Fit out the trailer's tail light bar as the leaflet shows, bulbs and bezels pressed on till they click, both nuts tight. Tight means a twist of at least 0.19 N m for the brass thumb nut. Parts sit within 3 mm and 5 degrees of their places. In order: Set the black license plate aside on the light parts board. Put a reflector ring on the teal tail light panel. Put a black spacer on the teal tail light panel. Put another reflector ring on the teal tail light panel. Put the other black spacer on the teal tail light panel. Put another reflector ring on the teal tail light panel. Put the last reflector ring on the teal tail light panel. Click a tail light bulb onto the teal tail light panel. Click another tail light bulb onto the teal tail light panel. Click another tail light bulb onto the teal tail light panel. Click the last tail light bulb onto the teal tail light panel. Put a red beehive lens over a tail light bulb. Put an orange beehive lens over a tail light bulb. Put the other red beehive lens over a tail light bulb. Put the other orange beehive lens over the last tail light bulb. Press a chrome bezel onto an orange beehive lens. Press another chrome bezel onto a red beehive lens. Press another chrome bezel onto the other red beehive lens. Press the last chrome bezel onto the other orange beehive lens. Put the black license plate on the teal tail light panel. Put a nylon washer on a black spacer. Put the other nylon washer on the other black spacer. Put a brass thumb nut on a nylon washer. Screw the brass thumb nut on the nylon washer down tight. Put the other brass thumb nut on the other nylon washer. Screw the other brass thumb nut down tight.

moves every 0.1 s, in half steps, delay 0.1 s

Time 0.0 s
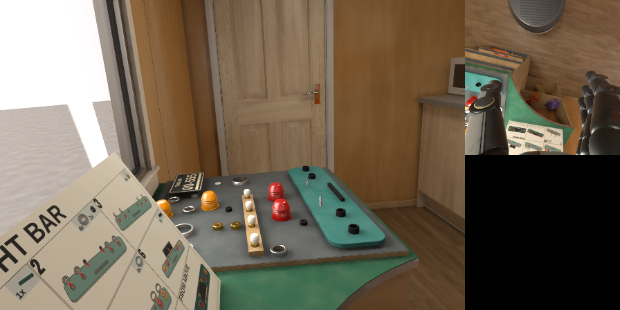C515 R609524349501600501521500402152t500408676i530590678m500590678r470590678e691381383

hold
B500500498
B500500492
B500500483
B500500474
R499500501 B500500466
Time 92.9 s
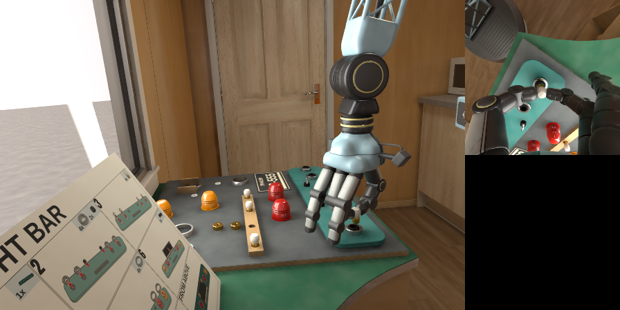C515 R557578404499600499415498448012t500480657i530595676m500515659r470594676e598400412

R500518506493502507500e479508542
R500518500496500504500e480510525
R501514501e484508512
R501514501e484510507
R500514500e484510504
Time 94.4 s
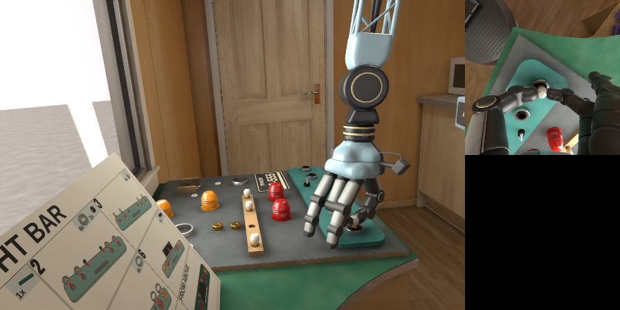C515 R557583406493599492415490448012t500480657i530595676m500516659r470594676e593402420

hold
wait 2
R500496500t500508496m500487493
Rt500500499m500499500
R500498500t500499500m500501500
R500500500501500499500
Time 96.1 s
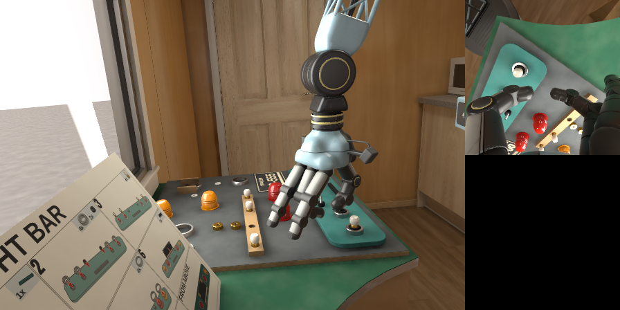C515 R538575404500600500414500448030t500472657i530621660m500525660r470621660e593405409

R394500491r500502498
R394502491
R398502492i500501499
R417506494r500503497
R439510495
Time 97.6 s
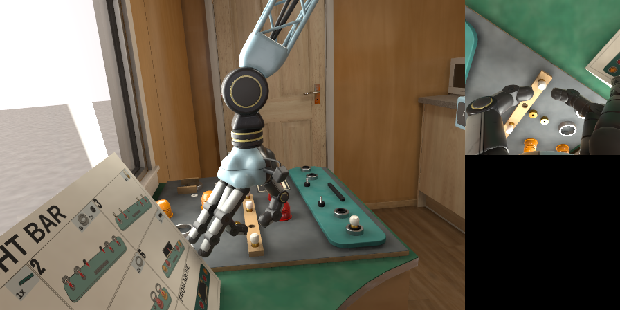C515 R505580401500600500414500448030t500472658i530624657m500525660r470622659e577419407

R500530500t500502500m500498500r500503497
R500524500t500505500m500495500e489514491
R499514501m500495500e493510490
R499506501t500504500m500495500r500503497
R500502500t500503500m500495500
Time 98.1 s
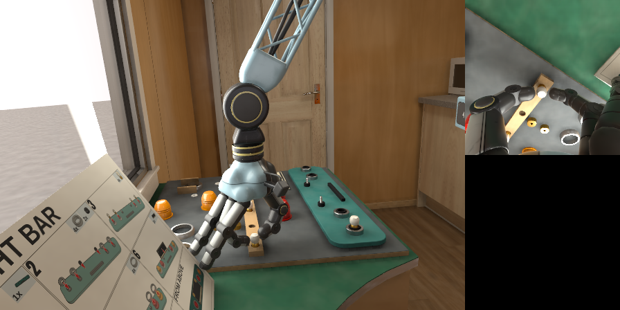C515 R505586401500600500415500448022t500476658i530625657m500521660r470621660e573423406

Rt500503500m500495500
Rt500503500m500495500
Rt500499500m500499500
Rt500505497i500497503m500491495r500502498
R500500500t500511493i500494505m500482488r500499501
R500494500t500515491i500493506m500476484r500495504
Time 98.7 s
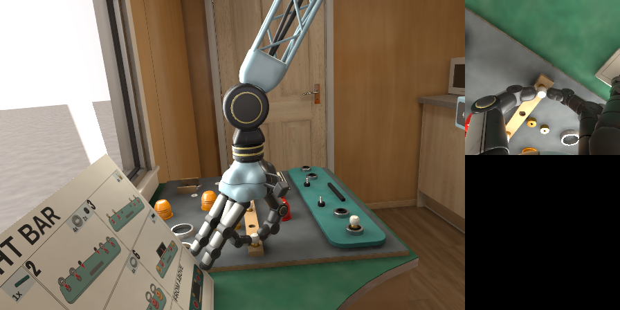C515 R505586401500600500415500448014t500478658i530624658m500516660r470620661e573423406

R501486501t500513493i500492506m500479488r500493506
R504472501500502500500t500510496i500492506m500483492r500491507
R510464504t500507498i500492506m500489495r500492506
R532462516500504500500t500506498i500492505m500489495r500494504
R557468528500506500500i500492505
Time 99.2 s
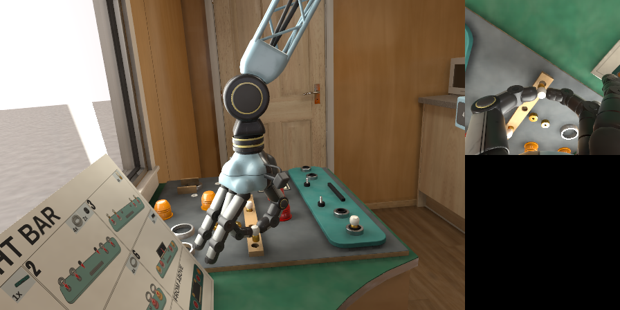C515 R505581402500600500414500449013t500479657i530613666m500515659r470610669e576420407

R577478537500508500500i500492505
R587486541501510499500i500492505r500499501
R590494544500510497500i500492505r500498501
R593496544499508499500t500508496i500493503m500486493
R593500544500508500500i500495502m500487493
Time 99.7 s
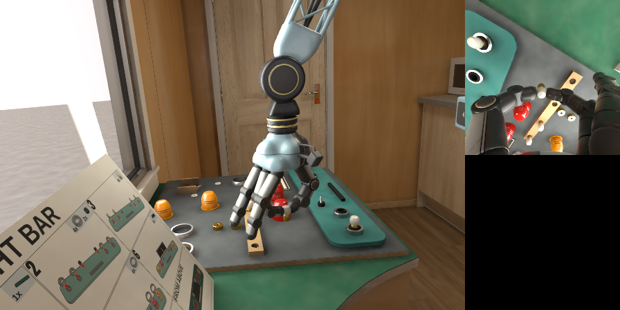C515 R525576411500600500411500455013t500479657i530601674m500515660r470606671e587408412

R591500543501510499500t500507497i500497501m500489494r500498501
R591500543500510497500i500498501m500488494r500497501
R588500543500508497500
R576500538501506499500m500489494r500497502
R558502525m500488494r500495502
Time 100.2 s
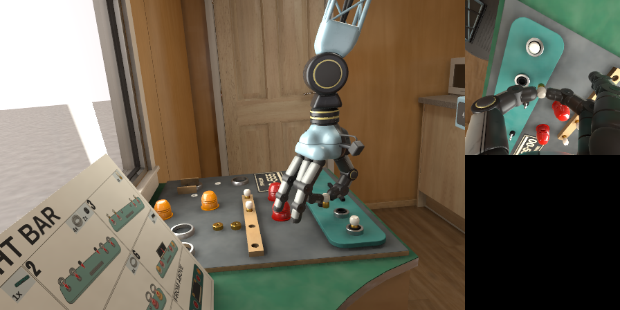C515 R551575424500600500407499463013t500479657i530595676m500515660r470602673e598399421

R532508513r500496502
R511512506m500489494r500498501
R499510501r500497501
Rr500498501
R500500500
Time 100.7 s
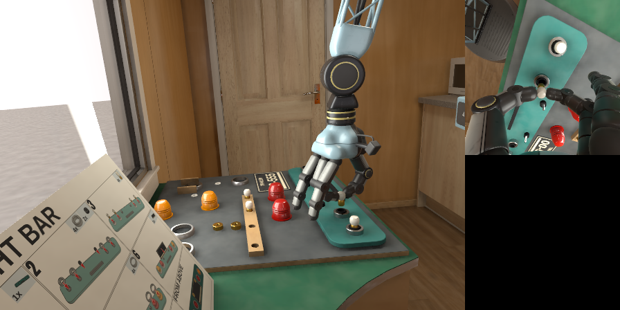C515 R557577426500600500407500464013t500479657i530595676m500515660r470598675e597399422

Rr500499500
hold
hold
R500504500497500503500
R501508499496500504500
R503514500
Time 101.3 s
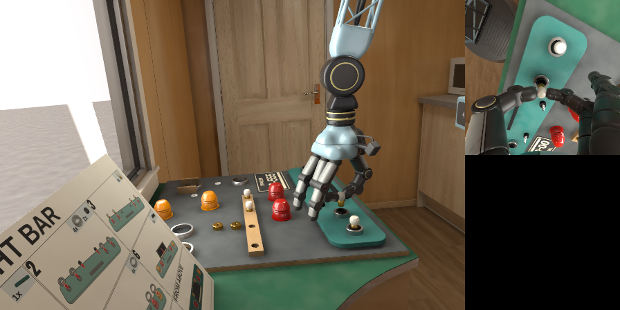C515 R557578426499600500407499464013t500479657i530595676m500515660r470595676e597400423

R501520499497500503500
R501520499
R501516501
R501512501
R500514500
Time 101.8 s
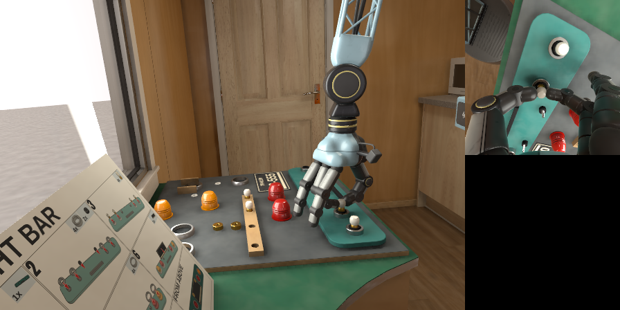C515 R557582426497600498407497464013t500479657i530595676m500515660r470595676e593402426

R500516500m500488494
R500520500t500508497m500485493
R500518500t500509497m500483492
Rt500511497m500480491
R500506500t500512496m500478490
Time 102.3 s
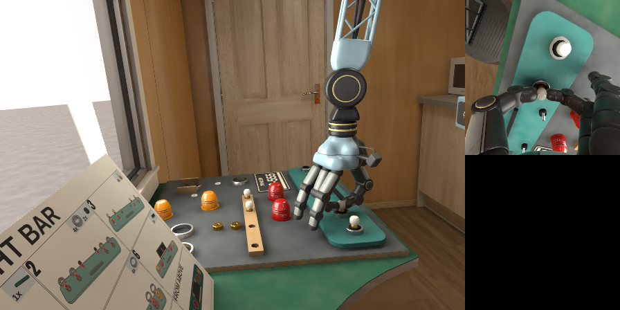C515 R557584426497600498407497464012t500480654i530595676m500515657r470595676e591403427

R500498500t500514495m500476488
R500494500
R500490500m500476486
Rt500513494i500499500m500478487r500499500
R500492500t500514492m500477485
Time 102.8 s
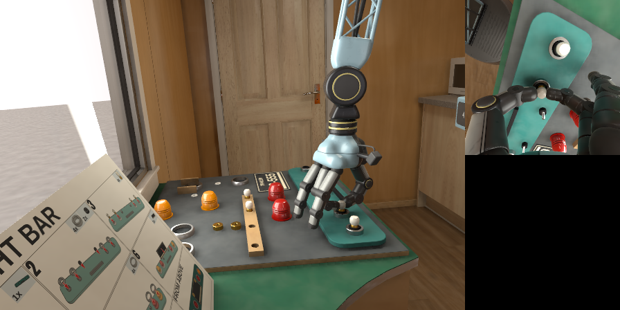C515 R557583426497600498407497464012t500479657i530595676m500515660r470595676e592402427

Rt500515491m500476484
Ri500501500
Rr500501500
hold
Rt500512493m500481488
R501496501t500504498m500493497r500499500
R501498501t500499500m500499500
Rm500500499
R500500500501500499500t500499499m500500499
R500492500503500497500t500499499m500500499
R497482500504500496500t500497499i500502499m500502499r500502499
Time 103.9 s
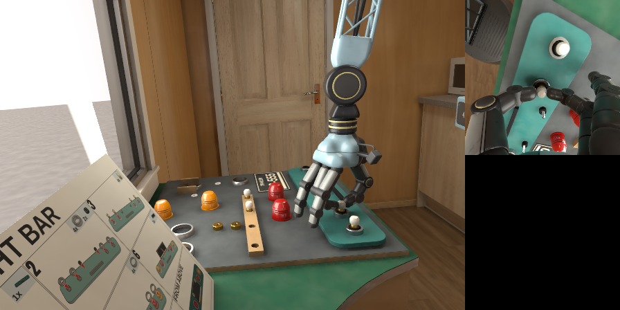C515 R557582426497600498407497464016t500477658i530595676m500517661r470593676e592402426

R487468504504492496500t500493500i500511494m500508499r500512495
R473464509503484497500t500499501i500517491m500504500r500520490e523486489
R443472519500470500500t500498501i500522486m500505501e505496509
R419484528500458500500t500498500i500516489m500504500r500516489
R402492533500452500500t500498500i500512490r500511491
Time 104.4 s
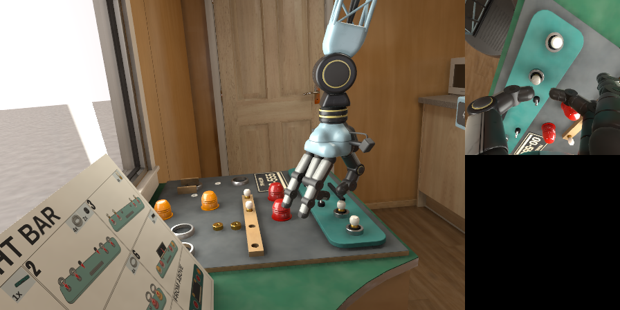C515 R551575428499600500412500453025t500474658i530611668m500522660r470611668e597400423

R397498535500450500500i500508494m500502500r500510492
R397498535500448500500i500505496
R396500536500448500500i500503498r500504497
R395502535501448501500
R399504533500452503500
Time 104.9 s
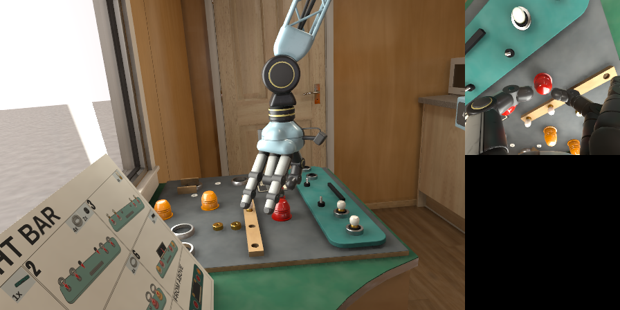C515 R524575437501600500443500418030t500472658i530624657m500526660r470624657e586408434

R416506528500466503500r500501499
R436510523500480503500
R466514511
R489516503500498500500
R500510500
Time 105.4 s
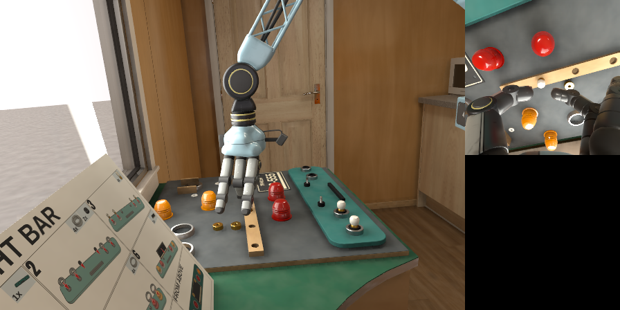C515 R504577443500600500468500405031t500472658i530625657m500526660r470623658e577417442

hold
hold
hold
hold
R500512503
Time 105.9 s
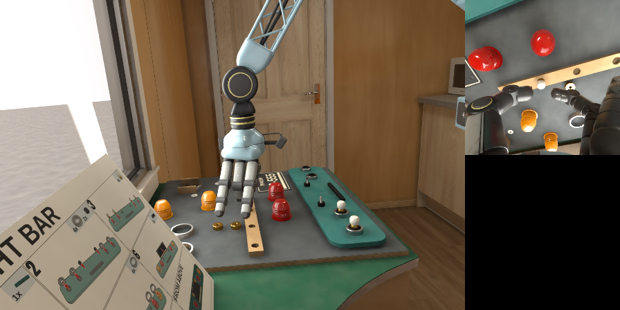C515 R504578443501600500468500405031t500472658i530625657m500526660r470623658e576418442

R499524504
R499534504
R500532500t500502500m500498500
R501524499t500505500m500495500
R500514500m500495500
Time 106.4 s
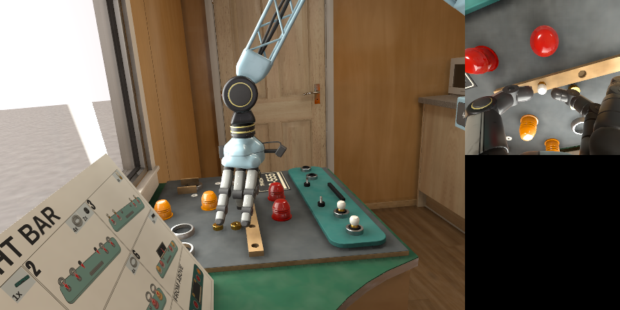C515 R504584444501600500468500405030t500472658i530625657m500525660r470623658e573422443

Rt500504500m500495500
Rt500503500m500495500
Rt500503500m500495500
Rt500503500m500495500
Rt500499500m500499500
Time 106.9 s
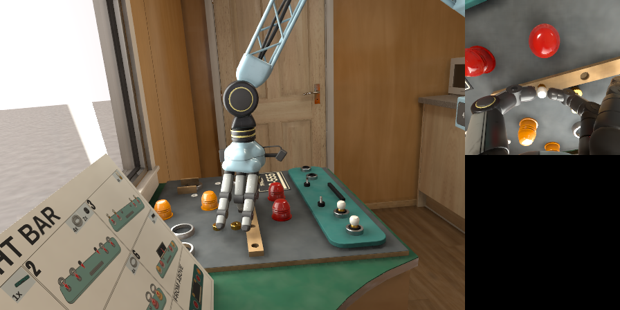C515 R504586444500600500468500405017t500477658i530625657m500518660r470623658e572423443

Rt500504497i500498501m500491495r500499500
Rt500511494i500495504m500482489r500496503
R500494500t500516491i500493506m500476484r500493506
R501484501i500492506m500478486r500493505
R504470501500506500500t500515492i500492506m500476486r500495504e516478490
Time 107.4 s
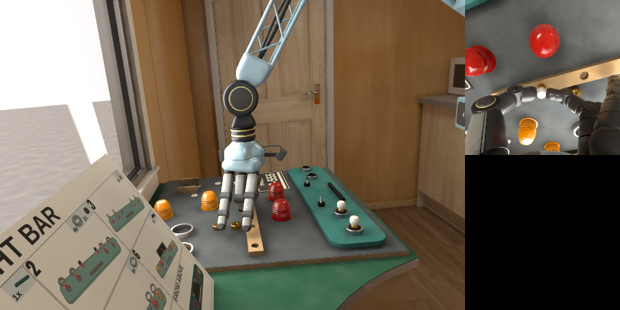C515 R504585444500600500468500405012t500479656i530619662m500515659r470615665e572422443

R510460507500514500500t500515493i500492506r500495503e524470488
R525456523500528500500i500492505r500494504
R544458543500542500500i500492505
R563466559500552500500i500492505r500494504
R572478569500558500500i500492505m500475485
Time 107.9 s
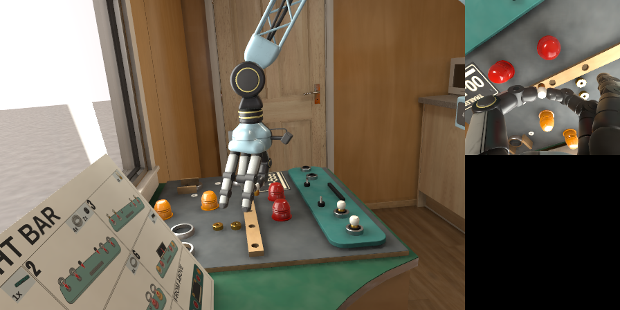C515 R513574452500600500441500419012t500480657i530606671m500515659r470606671e582412442

R575488572499560499500i500492504
R578494575499560499500
R578496575500558500500
R579498574501558499500i500496502r500501499
R578500575500558497500
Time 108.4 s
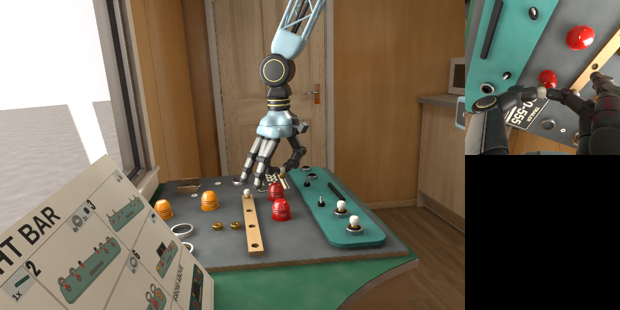C515 R533572471499600500408499462012t500480657i530597675m500515659r470603673e591405447

R578502575499558499500i500497501r500500499
R578504575500560500500r500498501
R575506569501556499500r500496502
R563512559501542499500r500494503e505500520
R547516546500524500500e500506523
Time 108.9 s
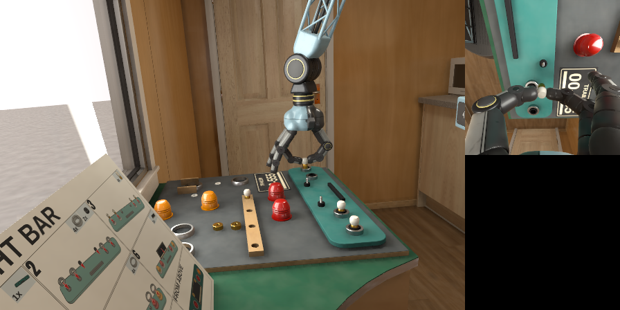C515 R552574490499600500401499511012t500480657i530594676m500515659r470600674e596403454

R526520525499510499500e494510517
R510518507r500497501e488512511
R500512500501500499500e491508503
hold
hold
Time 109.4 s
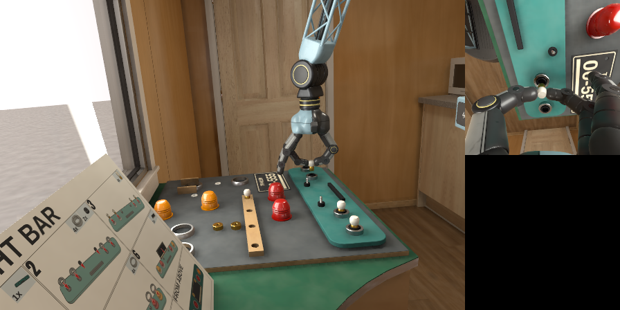C515 R556578493500600500401500516012t500480657i530594676m500515659r470595676e594405457

hold
hold
R501504499501500504500
R503510497501500507500
R503516497500500506500
R501518499499500504500
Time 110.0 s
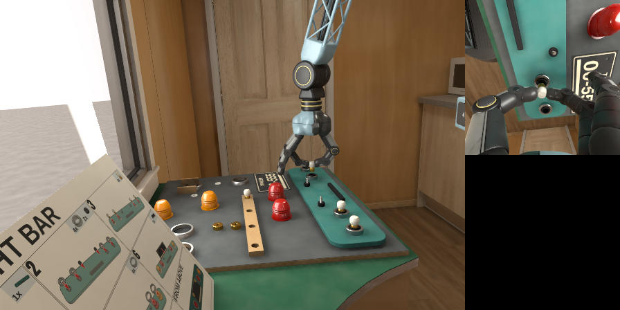C515 R556579492498600501401498516012t500480657i530594676m500515659r470595676e595405459

R500518500
R501514501
R500514500
R500516500
R501516499
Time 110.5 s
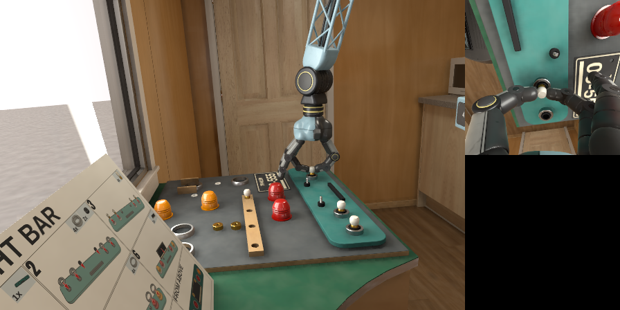C515 R556583492496600500401496516012t500480656i530594676m500515659r470595676e594407463

R501520499
R501520499
hold
R501508501
R501500501
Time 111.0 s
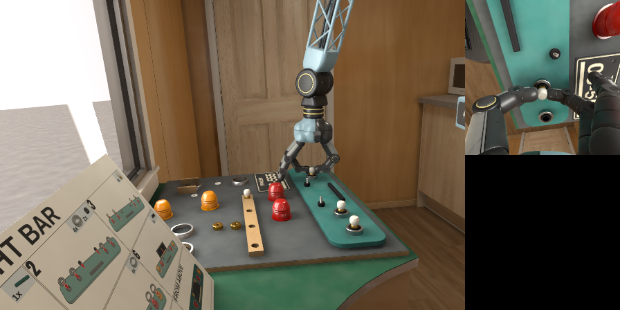C515 R556584492495600500401495516011t500481655i530594676m500516658r470595676e593408464

R503494500
R501492499
R500492500
hold
hold
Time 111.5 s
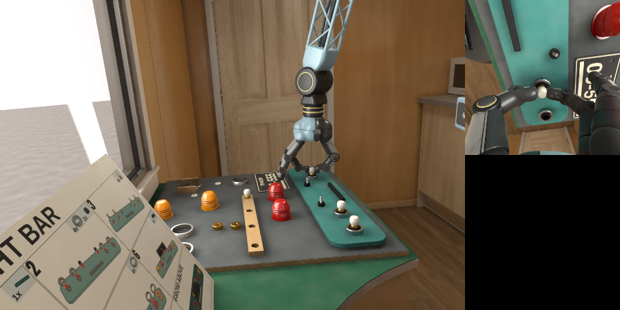C515 R556583492496600500401496516012t500480657i530594676m500515660r470595676e594407463

R503496500t500511494m500480488r500499500
R503498500t500504498m500493497r500499500
Rt500499500m500499500r500501500
Rm500500499r500501500
R500492500500500494500m500500499
R496482499500500492500t500499499m500500499
R485468490500502494500t500497500m500501499
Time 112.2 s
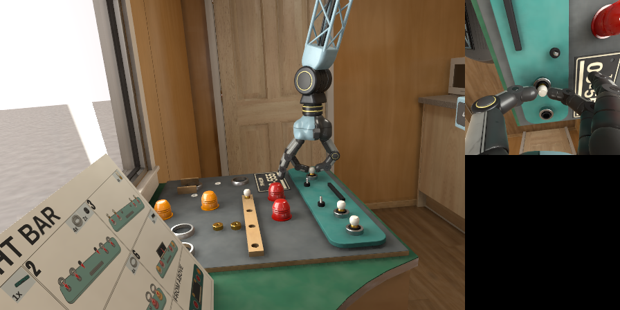C515 R556582492498600500401498516016t500479657i530594676m500518661r470595676e593407462

R471462484500506497500i500506497r500505497
R444472473500512500500t500495501i500518491m500505500r500517491
R419486459500516500500t500494501i500520489m500507500r500520489
R403494451499520499500t500496500i500519488r500518488
R399498447500520500500t500498500i500513490r500511491
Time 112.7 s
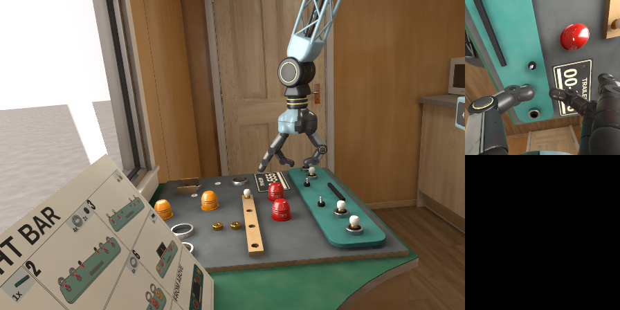C515 R540575484500600500404500527028t500473658i530614666m500524660r470614666e589407447

R396500447500520500500i500510492r500509492e450532437
R398500446500520500500r500507494
R396500447500520500500i500504497
R402502450501520501500
R417506457500514503500r500501499
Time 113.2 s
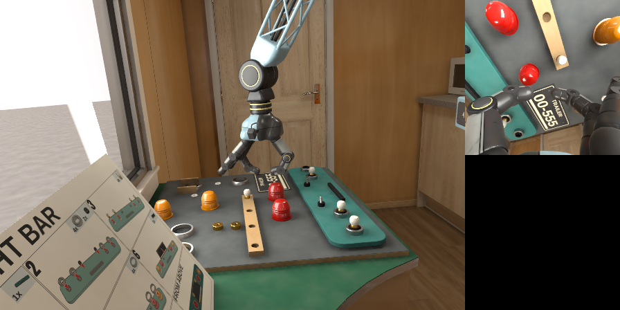C515 R515575472501600500410501543030t500472658i530625657m500525660r470624658e578414434

R437512466499508501500
R465516484
R487516496i500502498
R501512499
hold
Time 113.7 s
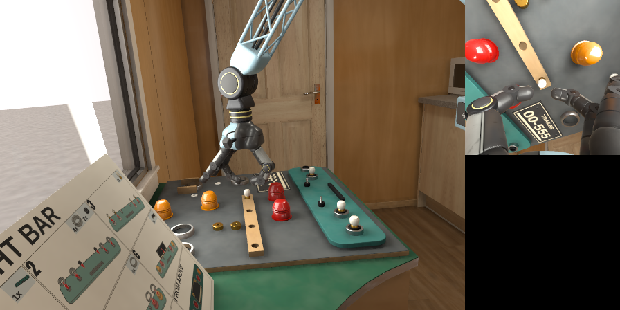C515 R504578466501600500412501548030t500472658i530623658m500525660r470624657e571422429

hold
hold
hold
R500512500
R499524499
R497532500
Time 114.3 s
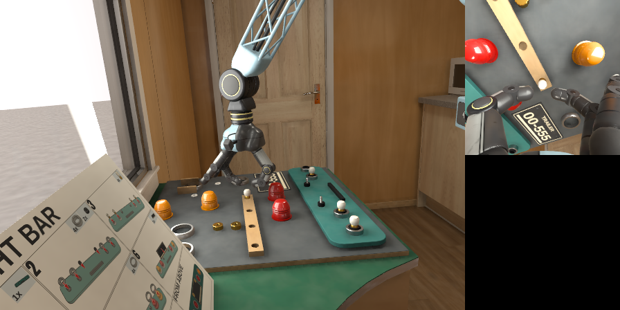C515 R504581465500600500412500548030t500472658i530623659m500525660r470624657e570423430

R500530500t500502500i500502498m500498500
R500524500t500505500m500495500
R500514500m500495500
Rt500504500m500495500
Rt500503500m500495500
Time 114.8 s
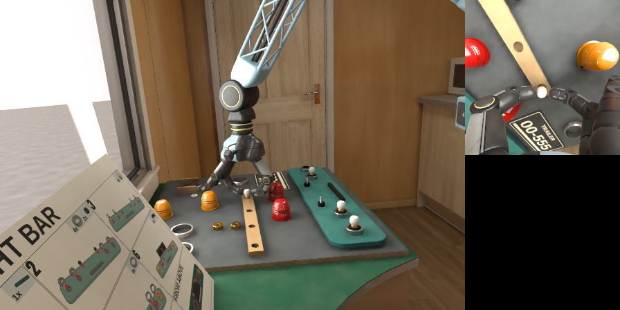C515 R504586465500600500412500548022t500476658i530622659m500521660r470624657e568426430

Rt500503500m500495500
Rt500503500m500495500
Rt500499499m500499499
Rt500505497i500501499m500490494r500497503
Rt500511493i500497502m500481488r500494505
R500494500t500515491i500493505m500476484r500493506
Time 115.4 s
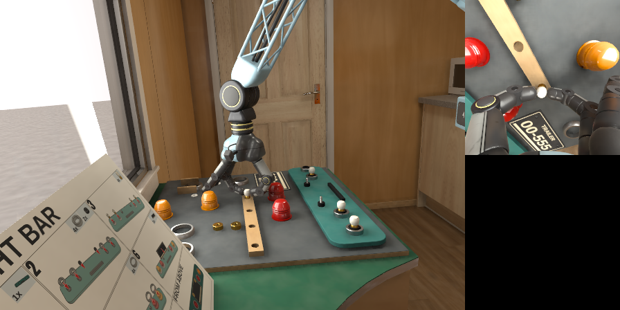C515 R504586465500600500412500548014t500478657i530621660m500516659r470623658e568426431

R500486500t500514492i500492506m500478486r500492506
R503472503t500515493i500495504m500477487r500492506
R510462507i500498501r500492506
R526462525r500492505
R547470543i500499500m500476486r500492505
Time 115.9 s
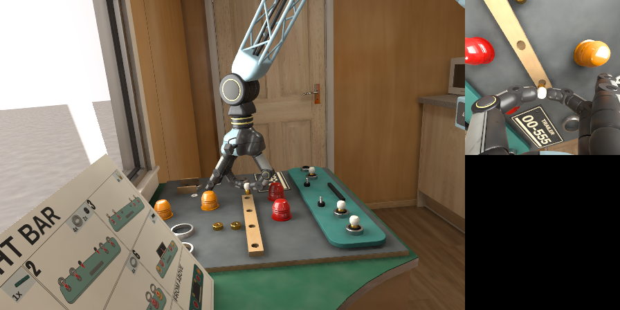C515 R505581466500600500412500548012t500480656i530609670m500515659r470613666e570423430

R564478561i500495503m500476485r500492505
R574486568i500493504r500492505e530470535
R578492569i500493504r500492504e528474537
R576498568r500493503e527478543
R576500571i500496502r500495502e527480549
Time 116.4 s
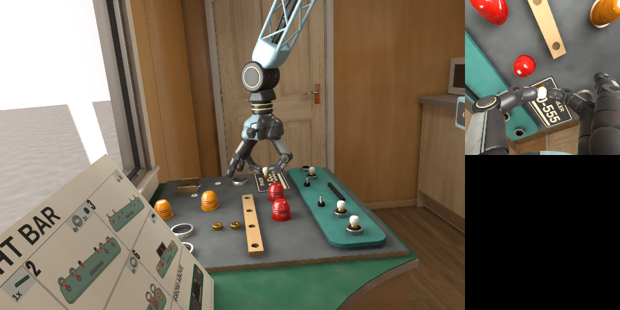C515 R521576481500600500412500548012t500480656i530603673m500515659r470601674e578415439

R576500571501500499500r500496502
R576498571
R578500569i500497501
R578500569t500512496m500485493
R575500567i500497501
